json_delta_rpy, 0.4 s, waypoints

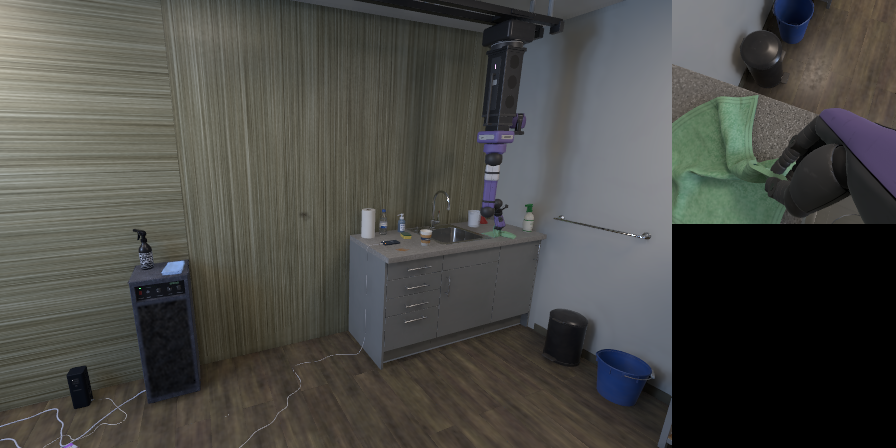R 339 170 85, 41 60 -69, -6 -73 -68, 0, tips 18 37 123, 21 50 119, 4 46 116, -12 48 115, -25 51 105. Base. Camera -1938 -1733 772, 38 89 -24, 92 -39 0

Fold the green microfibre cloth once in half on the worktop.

{"arm": {"position": {"x": 2.5, "y": -28.8, "z": -12.8}, "rotation": {"roll": -3.0, "pitch": 0.6, "yaw": 0.8}, "thumb": {"thumb_x": 2.1, "thumb_y": 9.7, "thumb_z": -3.8}, "index": {"index_x": -0.9, "index_y": -5.6, "index_z": -3.1}, "middle": {"middle_x": 0.1, "middle_y": -0.6, "middle_z": -0.3}, "ring": {"ring_x": -0.2, "ring_y": 0.6, "ring_z": -0.2}, "little": {"little_x": 0.1, "little_y": 0.3, "little_z": 0.0}}, "base": {"forward": 0.1, "left": -0.1, "turn_left": 0.0}}
